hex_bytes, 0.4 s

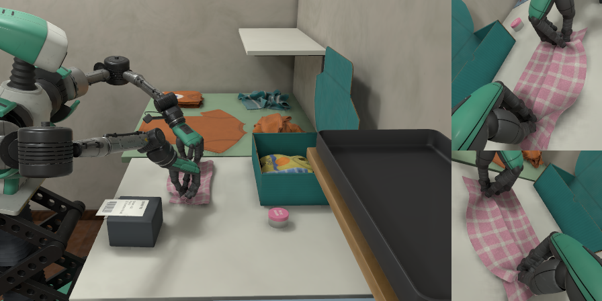R -123 600 1085, 0 100 1, 78 -1 62, 0, tips 15 40 124, 22 51 126, 5 50 125, -12 47 122, -28 49 109. L -125 600 1271, 1 100 -1, -78 2 62, 0, tips 15 -38 125, 22 -49 125, 5 -50 127, -12 -47 121, -28 -49 109. Base. Camera 1418, 0 40 92, 100 0 0

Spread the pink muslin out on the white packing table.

7F67C0810800800800B647BE5418FC820A198807F89628407FA92980C7F78E880880483B814800800800B297C0AB890581C5D488E7F06528477F971C8077F86FF807800800800
